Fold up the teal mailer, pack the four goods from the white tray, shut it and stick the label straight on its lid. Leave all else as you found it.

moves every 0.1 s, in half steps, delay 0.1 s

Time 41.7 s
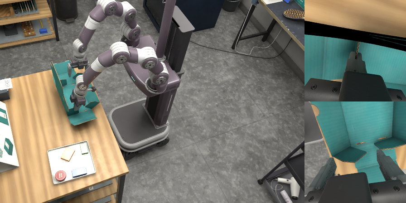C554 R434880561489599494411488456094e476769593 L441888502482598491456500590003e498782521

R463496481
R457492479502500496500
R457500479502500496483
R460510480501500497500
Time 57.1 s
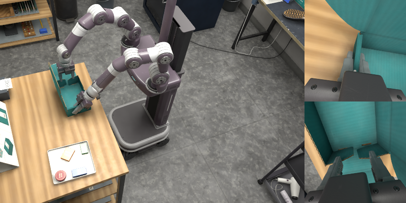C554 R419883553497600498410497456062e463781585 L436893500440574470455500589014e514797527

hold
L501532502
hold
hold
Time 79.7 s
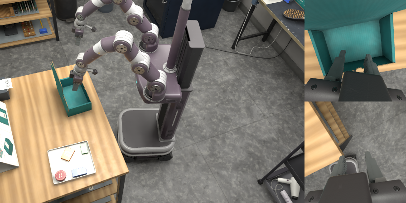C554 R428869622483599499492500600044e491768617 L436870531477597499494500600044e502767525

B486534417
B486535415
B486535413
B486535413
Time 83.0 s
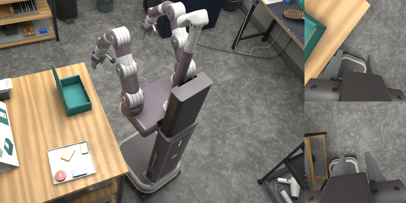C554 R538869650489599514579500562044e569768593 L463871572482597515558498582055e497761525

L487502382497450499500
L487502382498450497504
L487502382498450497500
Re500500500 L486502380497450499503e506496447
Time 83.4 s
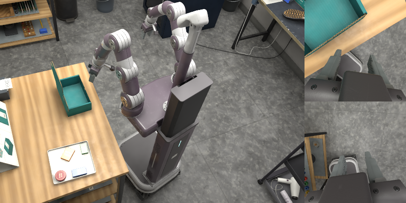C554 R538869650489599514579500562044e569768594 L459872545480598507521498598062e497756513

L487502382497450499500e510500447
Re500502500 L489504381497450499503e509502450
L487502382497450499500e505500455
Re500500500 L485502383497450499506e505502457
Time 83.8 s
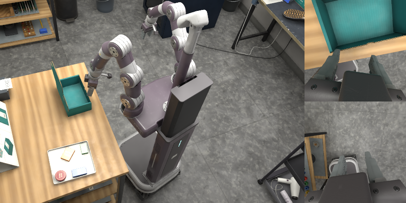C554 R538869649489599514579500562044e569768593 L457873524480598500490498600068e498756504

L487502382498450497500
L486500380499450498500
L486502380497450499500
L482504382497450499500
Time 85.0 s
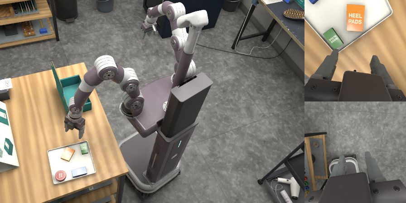C554 R537869650490599514579500562044e569768593 L444878453493599486408499539074e484763476

L476510383500450500500
L476510383498450501500
L477510385498450501500
L476510386500450500500
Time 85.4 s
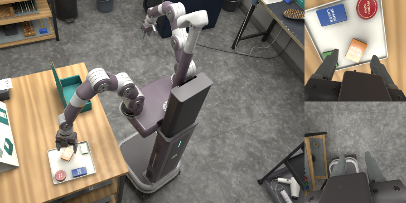C554 R537869649490599514579500562044e569768593 L439881430499599486400499504074e477770463

L476510386500450500500
L477508392500454500500
L488504430498470501500
hold
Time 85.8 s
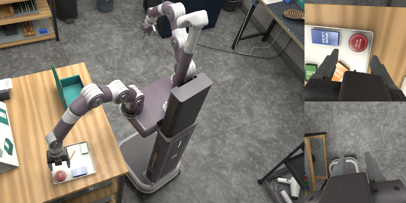C554 R537869649490599514579500562044e569768593 L434883407505599488405501470074e472782450

hold
L500496500
hold
hold
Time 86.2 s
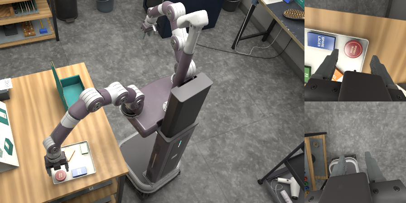C554 R537869650490599514579500562044e569768594 L433883404505599487406500465074e471784448

L506510494500500500468
L510522489500500500460
L512530486500500500460
L510530485500500500466
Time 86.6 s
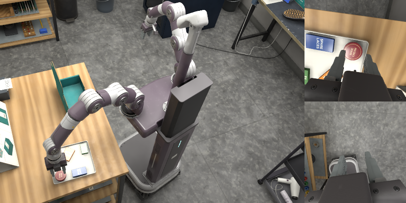C554 R537869649490599514579500562044e569768593 L434886402505599487406500465034e471785447

L507534489
L508534493
L505522497
hold
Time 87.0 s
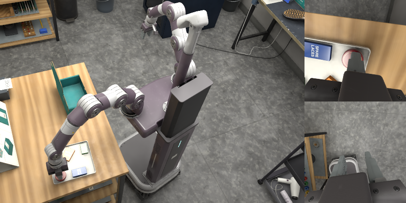C554 R537869649490599514579500562044e569768593 L435893400505599487406500465000e470790444

hold
hold
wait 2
L503496501
hold
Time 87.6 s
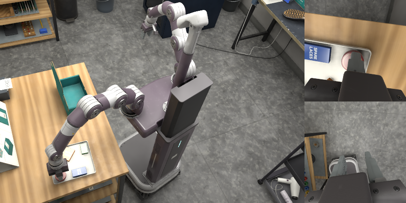C554 R537869649490599514579500562044e569768593 L435894400505599487406500465000e470791444

hold
L501498502
hold
hold
L503502501
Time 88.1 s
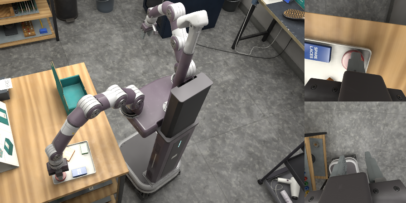C554 R537869649490599514579500562044e569768593 L435894400505599487406500465000e470791444

L503508501
L502510499
L502510499
L503510501
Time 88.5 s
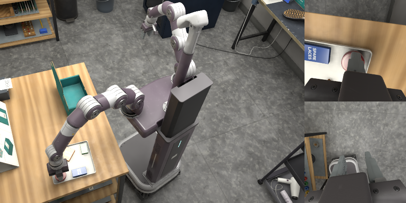C554 R537869649490599514579500562044e569768593 L435896400505599487406500465000e469792443

L503498501
hold
hold
hold
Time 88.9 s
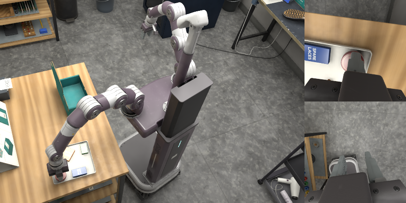C554 R537869649490599514579500562044e569768593 L435896400505599487406500465000e469792443

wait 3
L504500502
L509500504
L516500507
hold
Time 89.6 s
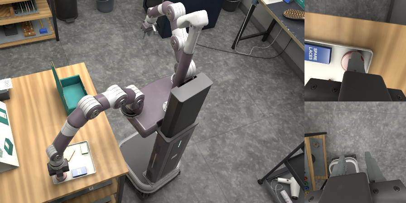C554 R537869649490599514579500562044e569768593 L436896400505599487406500465000e469791443

hold
L503500501
hold
L503498501500500500518
L501482502
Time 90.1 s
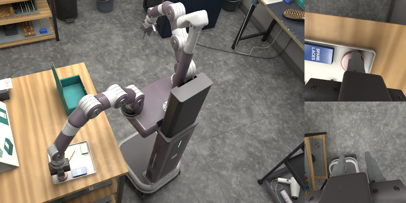C554 R537869649490599514579500562044e569768593 L437896401505599487406500465016e470790444

L499468505500500500530
L496466509
L496476512498500501528
L495482510
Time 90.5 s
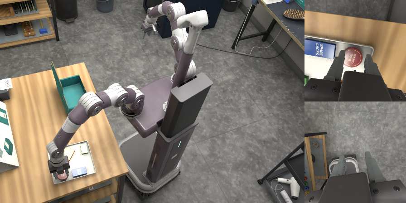C554 R537869649490599514579500562044e569768593 L436891402505599487406500465060e471787445

L495486510
L497490507
hold
hold
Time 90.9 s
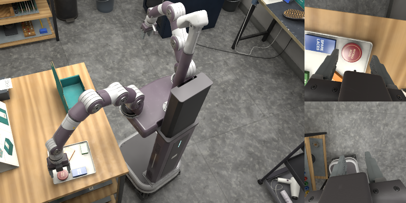C554 R537869649490599514579500562044e569768593 L435889404505599486406500465073e471785447

hold
L509518504
L516536507500498500497
L514536503
L509528499500500500497
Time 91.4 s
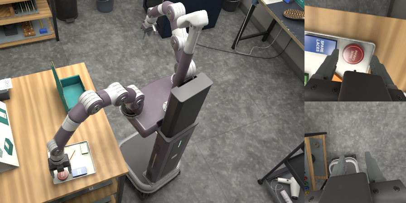C554 R537869649490599514579500562044e569768593 L437893405505599486407500464070e470788446

L506524499
L503518498500500500497
L502510499
hold
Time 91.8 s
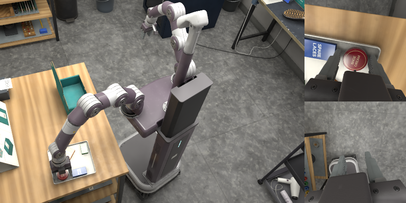C554 R537869649490599514579500562044e569768593 L437898404505599487407500464064e469791445

hold
L503496501500500500497
hold
L502498499500500500497
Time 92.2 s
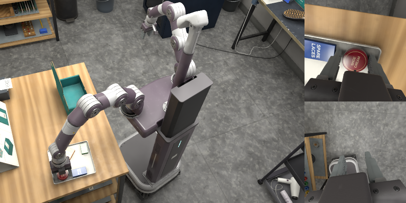C554 R537869649490599514579500562044e569768593 L437899404505599487407500464061e469791445

hold
L502498499500500500497
hold
L503498501499500503497
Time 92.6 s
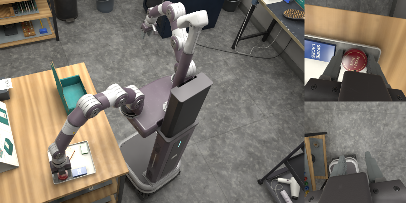C554 R537869649490599514579500562044e569768593 L437899404506599487407500464055e469791445

hold
L503490501500500500497
L500454500
L500422500
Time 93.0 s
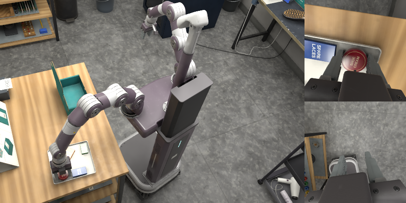C554 R537869649490599514579500562044e569768593 L438898404505599486407500464054e470790445

L503436501
L504472502
hold
hold
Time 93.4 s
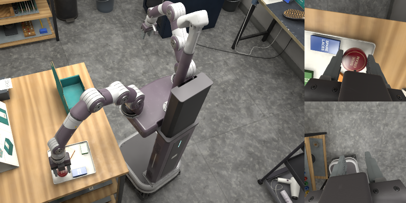C554 R538869650490599514579500562044e569768593 L438887404505599486407500464054e472784448

hold
hold
L512486547500514500500
L518476592500530500500
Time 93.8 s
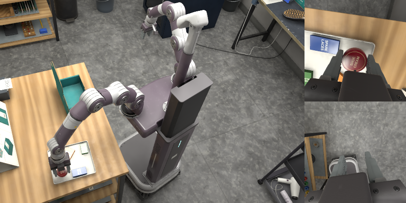C554 R537869649490599514579500562044e569768593 L437887404505599486407500464054e472784448

L523470615500536500500
L522472618500536500500
L522472618502536499500
L523472615502536499500
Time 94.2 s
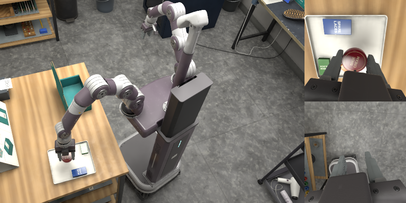C554 R537869650490599514579500562044e569768593 L442882428501599485401499489054e478770464

L523472615502536499500
L524472617502536499500
L524474617503536498500
L523474615503536498500
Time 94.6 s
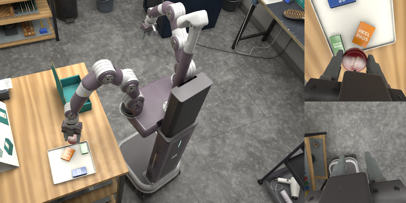C554 R537869650490599514579500562044e569768593 L446876452497599484401500515054e486762478

L521474616503536501500
L517476616503536501500
L504482615503536498500
L488490612503536498500
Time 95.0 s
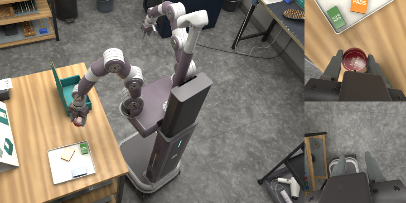C554 R537869650490599514579500562044e569768593 L449871473494599485407499537054e494758487

L472500613503536498500
L462504612502536499500
L458506612503538501500
L456506613503538501500
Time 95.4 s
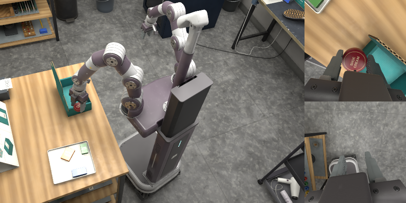C554 R537869650490599514579500562044e569768593 L443871499491599487421501562054e490760498

L455508611503536501500
L455508611503536501500
L458510608503536501500
L461516601503534501500
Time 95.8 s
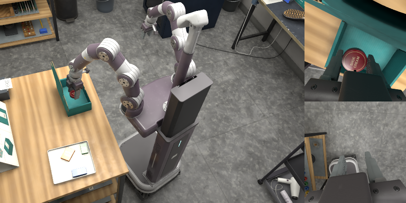C554 R537869650490599514579500562044e569768593 L435872519489599490438501578054e484763506

L468536582503528501500
L476558561503520501500
L486578534503512501500
L495588515
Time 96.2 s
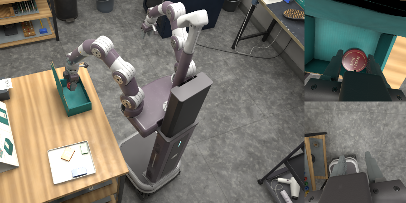C554 R537869650490599514579500562044e569768593 L428880536487599493454501589054e476771516

L500584504
L502570499
L502540499
L502514499500500500513
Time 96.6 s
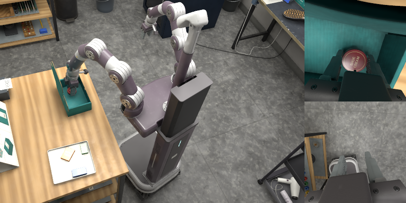C554 R537869650490599514579500562044e569768593 L427897538487599494456500590054e468782522

hold
hold
hold
hold
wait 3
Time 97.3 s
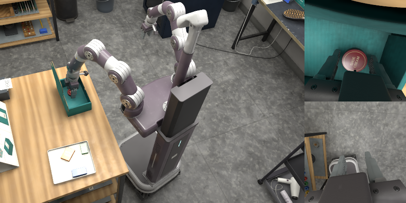C554 R537869650490599514579500562044e569768593 L427899538487599494456500590067e467783522

hold
L501498497
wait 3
L502458499
L502416499
L506398491501496502500
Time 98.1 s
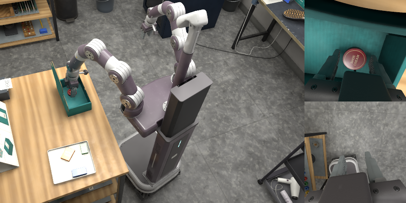C554 R537869650490599514579500562044e569768593 L427894538487599494456500590067e468781521

L512404481500490500500
L523422460500476500500
L533442438499462498506
L544466415499448498500
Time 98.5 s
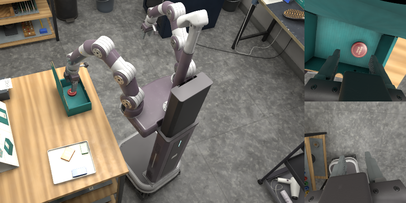C554 R537869650490599514579500562044e569768593 L431875531488599492442499582072e480767512

L554482400499438498505
L560490391500434500500
L560492391500432500503e534474451
L563492392499432498500e531478455
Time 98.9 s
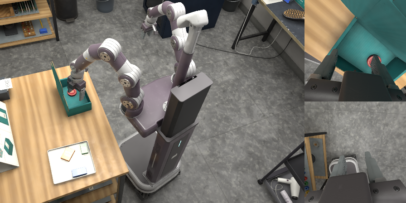C554 R537869650490599514579500562044e569768593 L441872512491599489415499553080e487762504

L561492393499432498504e534482456
L560494391499432498500e537486457
L560492391499432498503e533488459
L551494392497432499500e524492462
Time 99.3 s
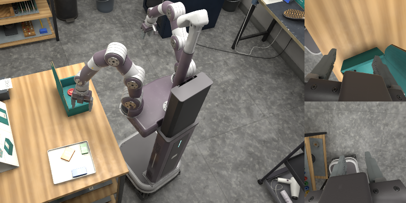C554 R537869650490599513579500562044e569768594 L453871490498599487400499507087e494758494

L536500394497432499500e506500464
L511510398496432498500e478512460
L486518399496432498500e452520456
L462526399497434499500e434532449
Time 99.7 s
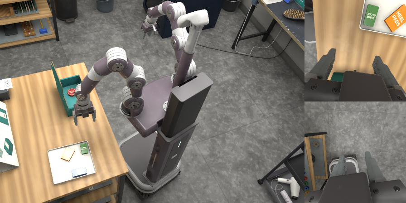C554 R538869650489599514579500562044e569768594 L457872467507599488411500454087e492759484

L446530399498434501500e427540441
L440532401498434501500e427548437
L440532401497434499500
L440532401498434501500
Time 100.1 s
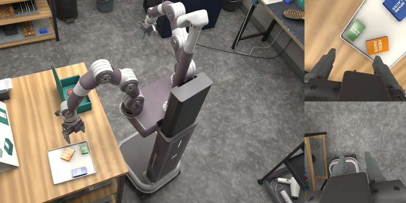C554 R537869650490599514579500562044e569768594 L445879447512599493442501419087e477768471

L445530409498438501500
L466520441497460502500
L488508477
hold
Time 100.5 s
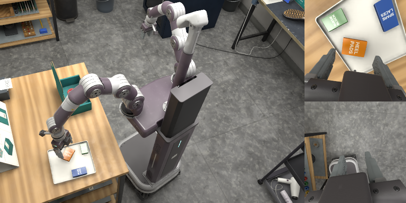C554 R537869649490599514579500562044e569768594 L437884434514599496468501405087e471776462

hold
L502498499500500500500
hold
L506516499
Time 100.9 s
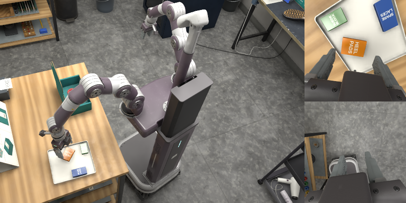C554 R537869649490599514579500562044e569768594 L437884434514599495468500405087e470777462

L512548500500498500500
L514568501500498500497
L513568499
L509546499499500503497
